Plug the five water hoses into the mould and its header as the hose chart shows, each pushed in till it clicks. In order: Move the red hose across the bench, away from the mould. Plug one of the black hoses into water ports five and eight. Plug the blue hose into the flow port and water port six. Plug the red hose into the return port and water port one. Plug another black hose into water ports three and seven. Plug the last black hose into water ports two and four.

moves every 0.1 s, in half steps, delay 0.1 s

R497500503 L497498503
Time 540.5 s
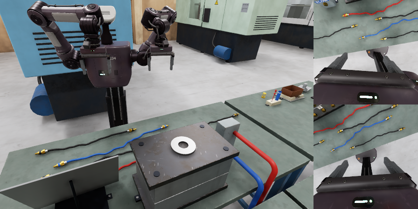C530 R424580458500600500401500487110e356516492 L503582481500600500401500487110e515520556

R497496503 L497496503
R497486503e503488499 L497486501e500486496
R497474501e501474498 L497474501e502474496
R497464501e501464498 L497462503e502462496
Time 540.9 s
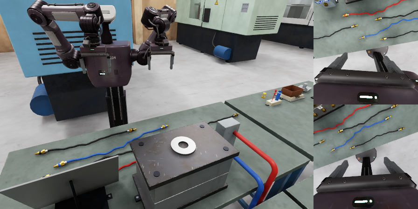C530 R424577458500600500401500487110e356513492 L503579481500600500401500487110e515517556

R497454503e504458500 L498454504e497456497
R497444503e507454505 L498444504e491452496
R497450503e506456502 L497450503e495454496
R498458504e503460499 L497458503e500458496
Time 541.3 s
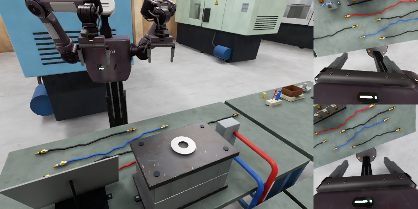C530 R424566458500600500401500487110e356503493 L503568481500600500401500487110e513507557

R499462502e502460496 L497460501e500458496
R497460501e502460496 L497458501e500458496
R497458503e501460498 L497458503e500458496
R497458503e503460499 L497458503e500458496
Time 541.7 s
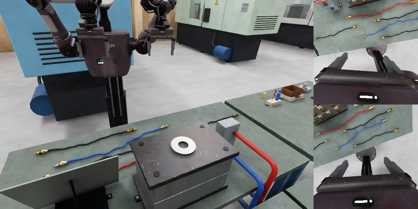C530 R424557458500600500401500487110e357494493 L503560481500600500401500487110e514498556

R497458503e503460499 L497458503e500458496
R497460503e501460498 L497458503e502460496
R497458503e501460498 L497458503e500458496
R497458503e501460498 L497458501e500458496
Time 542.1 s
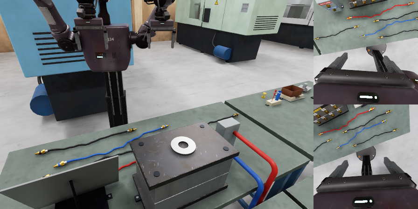C530 R424549458500600500401500487110e357488493 L503552481500600500401500487110e514491557

R497460503e501460498 L497458501e500458496
R497460503e503460499 L497458503e502458496
R497462501e500462496 L497462503e504460495
R497472503e498466490 L497472503e510466496
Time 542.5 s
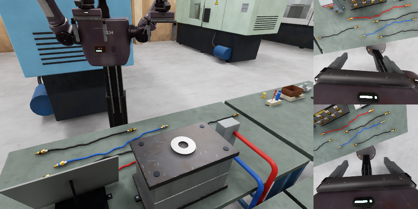C530 R424540458500600500401500487110e356478493 L503543481500600500401500487110e513482556

R497486503e497480492 L497484503e508480497
hold
hold
hold
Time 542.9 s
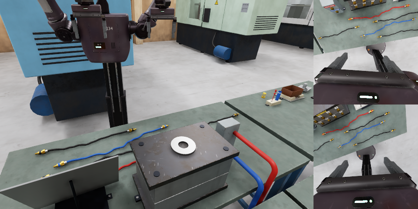C530 R424538458500600500401500487110e356474492 L503540481500600500401500487110e515477556

hold
R488516486497496497460e484504497 L504516495497500501460e507504499
R482538466495492491460e462514486 L513538486496500500460e516510498
R475560450493490486460e446530469 L516556477493498501460e534522492
R473574441491488485500e438544456 L519568471490498502500
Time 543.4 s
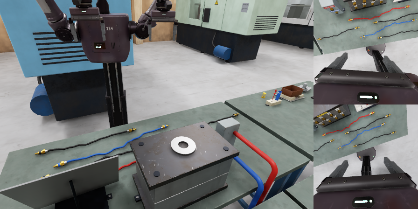C530 R422543453504600498402503483110e348477489 L505546479499600498401499487110e519480556

R473580441487490484500e436556451 L518576468488498502500
R474584448485492483460e435558459 L515578469488498502460
R477588458484494480460e437558469 L509580473486496503460
R481590464484496480460e443556476 L506580476486496503460
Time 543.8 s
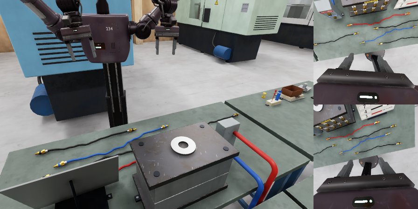C530 R417560441515598491404512476071e338486481 L509561472497600491401496485070e527487554

R484590471482500481467e450556479 L503580477486494503460e547552476
R486592477480504481500 L503582477487494501460
R491590481480508481500 L501582477485494500461
R491586485481510483500e461574479 L496580479484492502500
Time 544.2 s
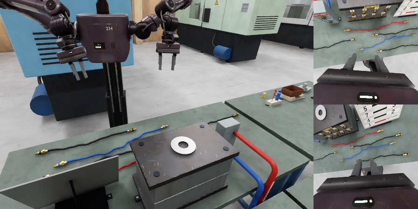C530 R414583433530592477407524473024e323502476 L511582466496598480402492482041e539500549

R492582492481512483500e463582480 L494576482484492502500
R492578499481512483500e467582486 L494572484484492502500
R490570502480514485500e473578491 L492568488484492502500
R491566507481516488500e476576494 L491568492487492501500
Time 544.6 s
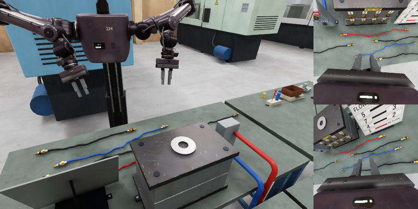C530 R412601431538584461408532478024e316520473 L510599461496595468404488476024e545511546

R492560509481518490500e482570497 L492564494487490501500
R491556511482520490500e486572498 L491562496485488500500
R491552516482520492500e489570500 L489560500485488500500
R490548519481522494500e496568500 L487558501487488501500e515550491
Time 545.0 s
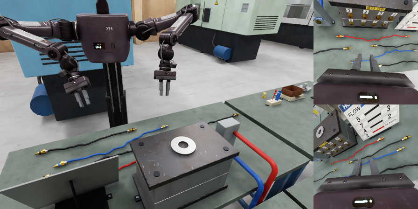C530 R411615433538575445408537486024e312536472 L508614459498591458406485470024e548521544

R491542522483524495500e503564497 L486554503487488501500e514556497
R493536523484526496500e512556492 L487552505487486501500
R493532523487528499500e527542477 L486546507487486499500
R491530522489530500500e548526464 L485544511487484499500
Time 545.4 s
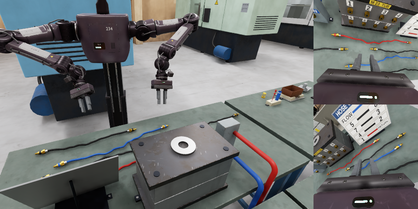C530 R410623437530567432408538497024e313546472 L505625459501587451409481464024e550530544

R490528518492528499500e547526470 L486540513487482499500
R491524511496526500500e532542485 L484536513490480498500
R491524507500526500500e513562505 L481530514492480499500e483596541
R490522502503526499500e499574523 L480526517494480500500e480582537
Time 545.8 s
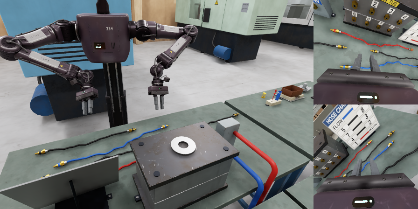C530 R408630441514563424409538515024e322553466 L502634461510583444414479453024e550548550

R486522496507526499500e491580537 L481520518496478498500e477574529
R485522494509526499500e489580545 L480516516497476497500e474570520
R483520493511526500500e493578553 L479514515499474497500e472568510
R482520492513526501500e496576555 L479510515503472499500e471566501
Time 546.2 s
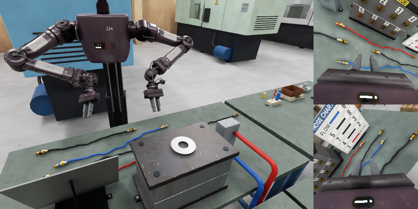C530 R406635440497567426415537537024e321574476 L498640465522581445425478438024e543568557

R478520491515526500500e501572559 L477506512504472500500
R476516490516526498500e506568559 L478504510506472500500
R473514491516526498500e511564561 L481504509509472504500
R468514493518526499500e517560563 L483504508511472505500
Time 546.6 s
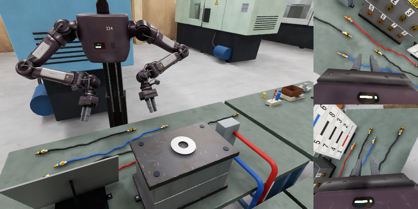C530 R402639438485575436423532555024e321586486 L494642467531582453438480424024e538579556

R464512493521526496500e522558566 L486504507513472505500
R459512494522526494500e527554564 L490504502512472507500
R453512493522526494500 L495508502512472512500
R448510493525524493500 L497508501513474514500
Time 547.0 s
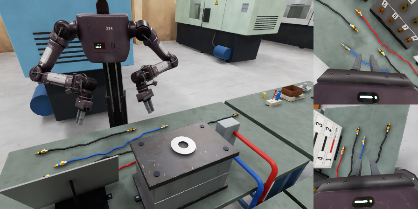C530 R394642436476585453436523574024e326599501 L491643468536588468456486411024e522596560

R445510496525524491500 L497508501515474515500
R441510501524524489500 L500510500515476515500
R438510504523524486500 L503510499515476517500
R437510506523522486500 L502510501514476519500
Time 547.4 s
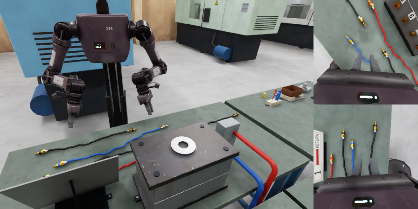C530 R382645435476594475452511587024e335608514 L491645467529594485476492403024e502607560

R445508507520518489500 L502510501512480518500
R456506505515514491500 L502508501510486513500
R476502505507508494500 L502504501504492506500
R492500503503502499500 L501500503
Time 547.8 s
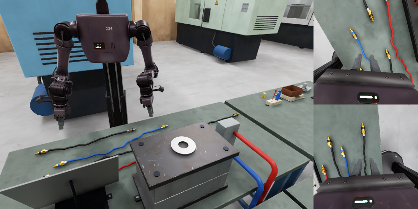C530 R370648436483598493466501594024e343612521 L491647467518598498491500400024e488612556

L500498504500500500500
hold
hold
hold
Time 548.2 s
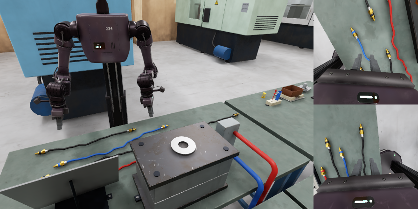C530 R369648437484598494466500594024e344612521 L491648467517599499492500400024e488613556

hold
R501496503 L501498503
hold
hold
hold
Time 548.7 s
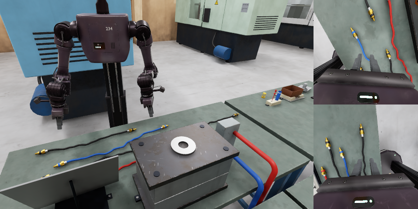C530 R369647437483598494466500594024e344612521 L491647467517598499492500400024e488612556

B501502505
B505508518
B510516535
B514524550
